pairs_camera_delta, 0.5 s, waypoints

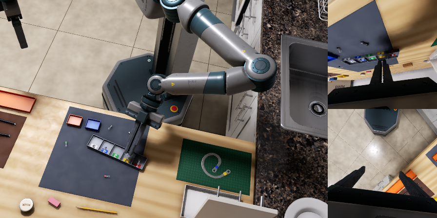R -535 -288 1299, -12 52 85, 40 81 -43, 128. L -122 148 1246, -40 90 17, 90 42 -13, 5. Camera 1188, 12 -52 -85

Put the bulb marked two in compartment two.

R: position x=+0 y=+0 z=+0 rotation rx=-0.1 ry=+0.0 rz=+0.0 | L: position x=-1 y=+7 z=+11 rotation rx=-0.4 ry=-0.3 rz=-0.5 grip=+1
